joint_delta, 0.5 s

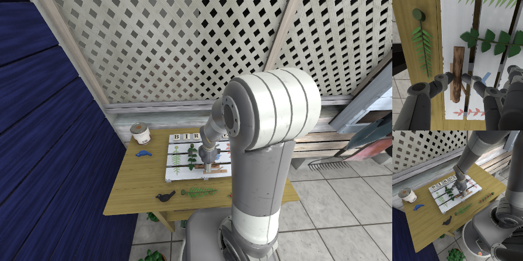R joints -29 13 -20 136 -1 38 -7, 417 68 108, 0 1 -100, 100 0 0, 18, tips 0 -22 176, 30 113 166, 0 19 178, -30 113 166. Torso joints 900. Base. Camera 20 152 810, 70 -4 -71, -6 -100 0

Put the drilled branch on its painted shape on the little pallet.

R580531501533547434396485t500503499i500500500m500495499r500500500
